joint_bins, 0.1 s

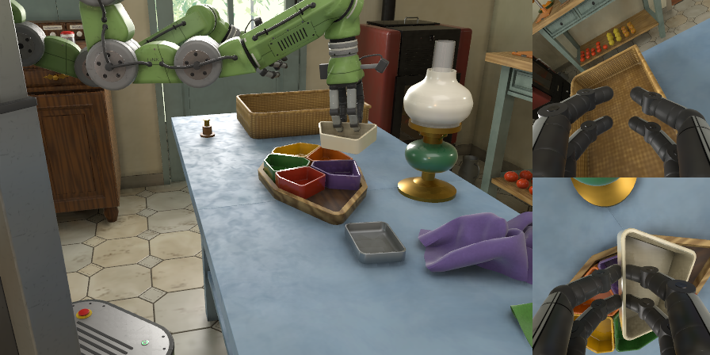R joints 58 4 75 40 119 145 -126, 335 -630 140, 2 -13 -99, -99 -16 0, 0, tips 19 -5 145, 18 9 145, -18 8 146, -18 -6 145. L joints -43 21 35 61 19 -68 79, 612 -299 200, 62 -58 -52, -78 -46 -42, 17, tips 18 17 147, 18 -16 146, -18 -17 147, -18 17 147. Torso joints 639. Base. Camera -647 -1011 444, 79 48 -38, 51 -86 -1

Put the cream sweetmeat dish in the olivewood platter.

128 129 128 128 125 129 132 0 128 128 128 128 128 128 128 128 128 128 128 128 128 128 128 128 128 128 128 34 128 128 128 128 128 128 128 128 128 128 128 128 128 128 128 128
